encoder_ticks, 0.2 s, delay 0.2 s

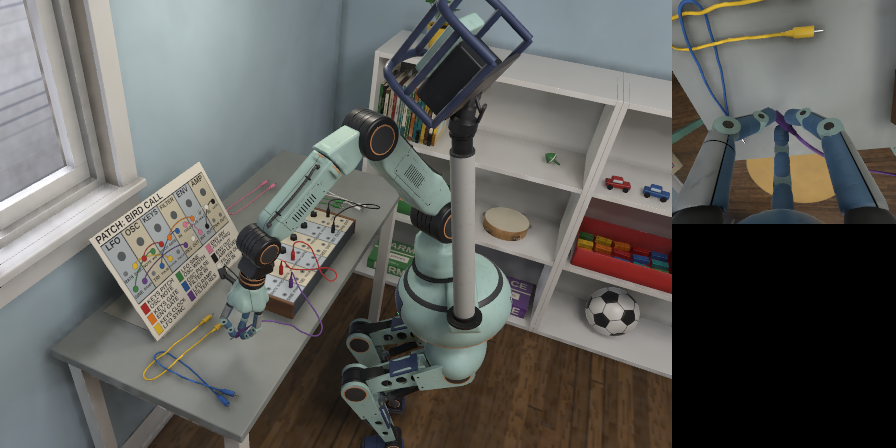R joints -42 26 94 -16 42 -156, 421 364 815, 16 8 -98, -87 -46 -18, 12, tips 0 -19 148, 11 3 147, -11 3 147. Torso joints 122. Base. Camera 155 1247 1787, 6 -81 -58, -99 -12 7
1573,2343,3118,1869,2523,268,12,0,-19,148,11,3,147,-11,3,147,122,0,0,2048

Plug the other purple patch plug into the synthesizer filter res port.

1584,2230,3152,1958,2732,432,0,0,-18,147,-4,-2,139,5,-1,138,122,0,0,2048
